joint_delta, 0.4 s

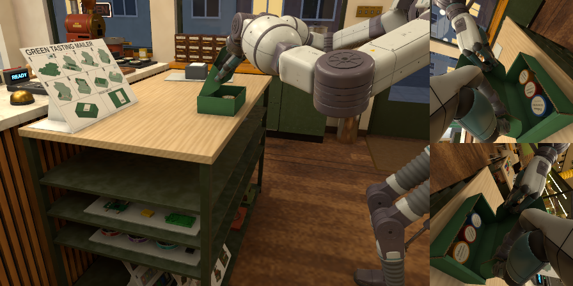R joints 85 45 -56 110 64 -54 -37, 784 -84 1012, 59 -1 -81, 12 99 8, 0, tips 22 37 152, 30 54 152, 6 57 152. L joints 88 48 -60 109 68 -51 -38, 783 94 1010, 57 0 -82, -11 99 -8, 0, tips 21 -37 153, 28 -54 152, 6 -56 152. Torso joints 447. Base. Camera 447 1262 1240, 27 -88 -39, -96 -29 1

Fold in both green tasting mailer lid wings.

R383534517587263637532500t502525492i498487494m501495497 L380537520592234639561500t504473491i500511495m500503498 B500500500
